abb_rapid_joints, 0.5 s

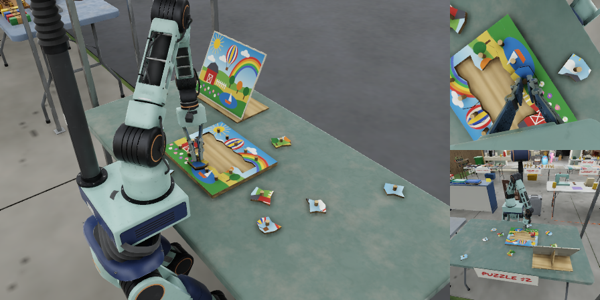R joints -33 39 12 115 -22 43 -10, 328 226 57, -9 -26 -96, -95 32 0, 12. Torso joints 330. Base. Camera -312 -888 1019, 46 66 -59, 81 -59 -3
MoveAbsJ [-33.2,39.3,11.5,114.7,-21.9,43.1,-10.1], vmax, fine, tool0;
g_MoveTo 12.1;
Set_torso [329.5];
Set_base [0.0,0.0,0.0];

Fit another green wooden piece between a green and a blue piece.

MoveAbsJ [-33.4,39.7,11.3,114.8,-22.2,42.5,-9.9], vmax, fine, tool0;
g_MoveTo 0.2;
